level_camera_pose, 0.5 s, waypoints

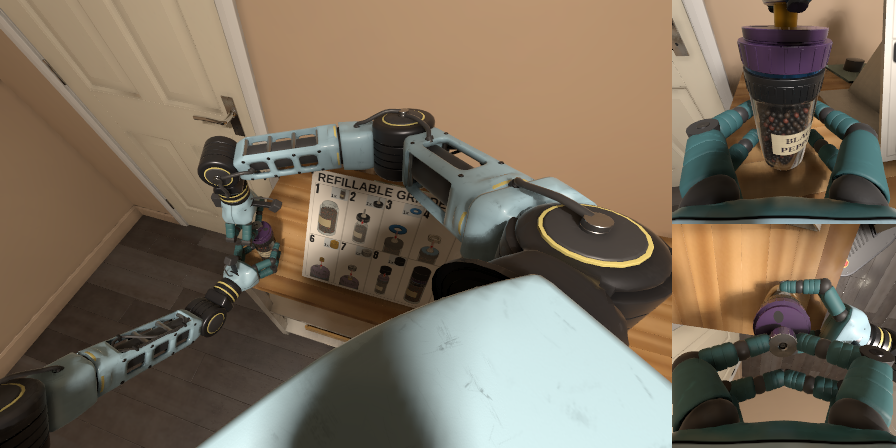R -207 540 334, -5 100 0, -11 0 -99, 16, tips 19 -17 108, 19 15 109, -19 5 102, -19 -5 103. L -188 624 334, 44 17 88, 89 0 -45, 49, tips 18 32 131, 19 -33 131, -19 -34 131, -19 33 131. Base. Head -35 57. Camera 1555, 0 84 54, 100 0 0
R448635334495600500489500401016t500500500i500500500m500500500r500500500 L453656333544517588589500455049t500500500i500500500m500500500r500500500 B500500500 E500500

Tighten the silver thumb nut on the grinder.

R449635336496600502443500418001t500517487i500476478m500490492r500510492 L453656333544517588589500455034t501468490i498550474m498551474r499450471 B500500501 E501500
